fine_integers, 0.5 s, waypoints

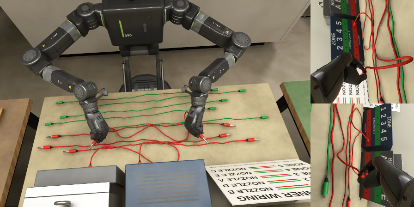R 604 -192 74, 46 -40 -79, 66 75 0, 2, tips 14 35 124, 16 59 126, 6 45 62, -10 43 55, -23 42 51. L 608 259 70, 50 43 -75, -65 76 1, 2, tips 14 -34 125, 16 -58 126, 7 -45 62, -10 -44 55, -22 -42 50. Base. Camera 881 63 887, -47 1 -88, 6 100 -2
60377,-19208,7417,8834,23545,-3003,203,1440,3502,12429,1573,5900,12583,641,4510,6212,-1024,4307,5538,-2255,4247,5086,60827,25904,6981,-8432,22947,3296,222,1374,-3439,12478,1558,-5845,12635,665,-4476,6201,-1028,-4376,5513,-2188,-4170,5041,0,0,0

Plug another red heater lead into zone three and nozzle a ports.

63687,-13528,6796,3296,24074,-1217,0,1953,6893,10733,2257,2510,10685,636,4510,6200,-1057,4245,5593,-2219,4241,5109,63217,13645,6749,-3216,23712,1327,0,2152,-7025,10661,2261,-2340,10735,665,-4476,6301,-1069,-4336,5559,-2135,-4157,5042,16,-4,2
